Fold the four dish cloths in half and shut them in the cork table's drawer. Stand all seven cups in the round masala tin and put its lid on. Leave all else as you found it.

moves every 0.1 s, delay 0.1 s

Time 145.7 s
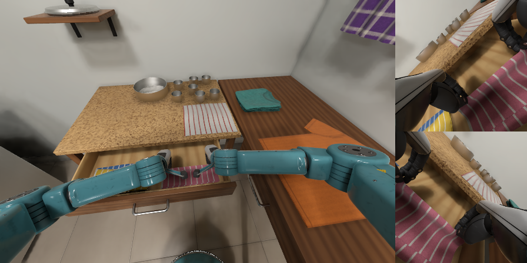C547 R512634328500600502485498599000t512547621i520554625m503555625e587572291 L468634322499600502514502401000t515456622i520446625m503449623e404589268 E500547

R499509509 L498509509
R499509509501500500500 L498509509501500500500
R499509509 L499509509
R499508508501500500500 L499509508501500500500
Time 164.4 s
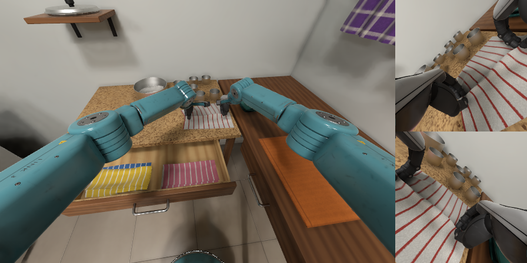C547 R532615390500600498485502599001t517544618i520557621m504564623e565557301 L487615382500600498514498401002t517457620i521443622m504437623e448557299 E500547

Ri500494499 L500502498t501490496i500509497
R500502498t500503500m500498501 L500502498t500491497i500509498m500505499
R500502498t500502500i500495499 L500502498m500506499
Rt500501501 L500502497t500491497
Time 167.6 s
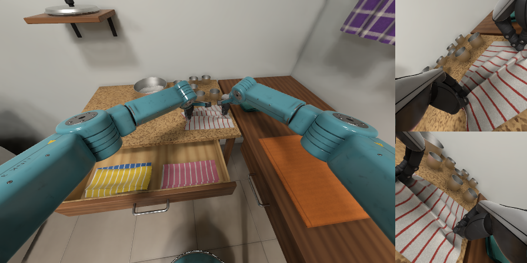C547 R532612387499600502486498599000t512550622i521546624m505553626e573557300 L487612379500600501514501401000t517457622i520443625m503445624e442557299 E500547

R500495500
L500498500
hold
Rt503500500i501500500m499496498
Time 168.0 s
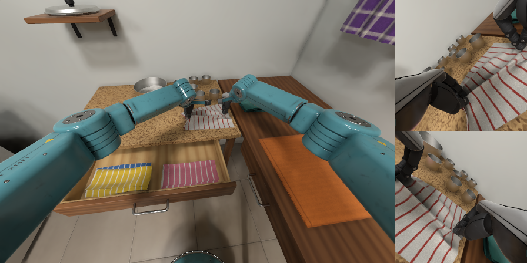C547 R532610388499600502486498599000t512550622i521546624m505553626e574556300 L487610379500600501514501401000t517457622i520443625m503446624e442556299 E500547

Rt502498500i501501501m498497499
Rt501495500i501503501m498499499
Rt501495501i501503501m499499500
Rt501496501i501503501
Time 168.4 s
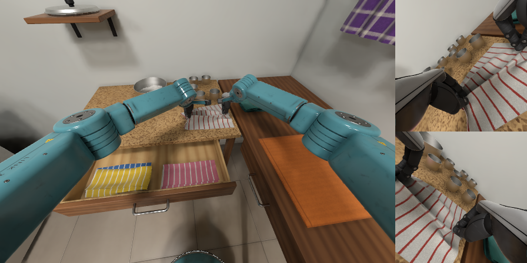C547 R532610388499600502486498599000t512548622i522548625m503553626e574556300 L487610379500600501514501401000t517457622i520443625m503446624e442556299 E500547

Rt501498501i501502501
Rt501497500
hold
Rt500497500
Rt500499500i501502500
Rt500499500
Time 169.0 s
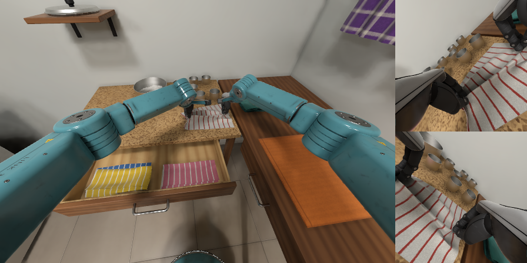C547 R532610388499600502486498599000t512546621i523548625m503552627e573556301 L487610379500600501514501401000t517457622i520443625m503446624e442556299 E500547

R500497500i501502501 L500497500
R500493500 L500494500
R500491500 L500492500
R500492500 L500492500
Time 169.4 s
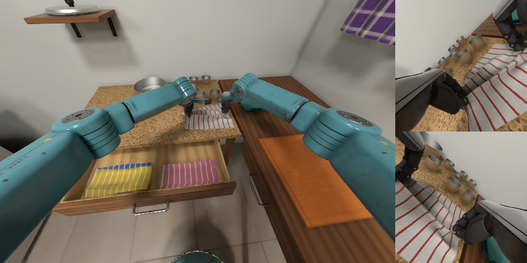C547 R532608387500600501486498599000t512546621i524550626m503552627e574555301 L487609379500600501514501401000t517457622i520443625m503446624e442555299 E500547

R500492500 L500492501
R500493500 L500493500
R500496500m500499499 L500496500
hold
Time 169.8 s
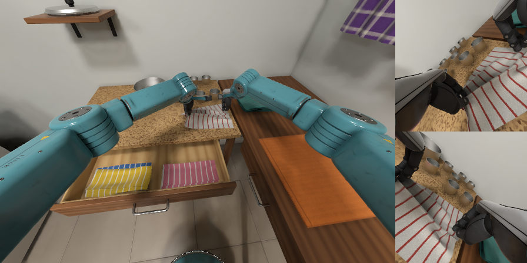C547 R532605388499600502486498599000t512546621i524550626m503552626e574554301 L487605379500600501514501401000t517457622i520443625m503446624e441554300 E500547

L500500500
Rm501499500
R500500500
R499500500m500499500
R497500499500500502500t499497501i500502500m500501499 L500500500500500499500
R494501498500500504500t499493502i500504501m500503500 L500500500500500498500
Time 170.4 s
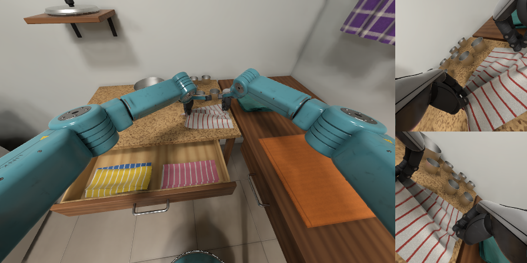C547 R532605387499600502486498599000t512546621i524550626m503552626e574554301 L487605379500600501514501401000t517457622i520443625m503446624e441554300 E500547

R493501497500499504500t499487502i501511502m499509500 L499500500501500497500
R493501498499499504500t500492501i501507501m500504500
R494501498499500505500t501491501i500509500m501507500 L499500500500500498500
R494501498499500505500t501498501i499506500m501501500e502499500 L500500500500500497500
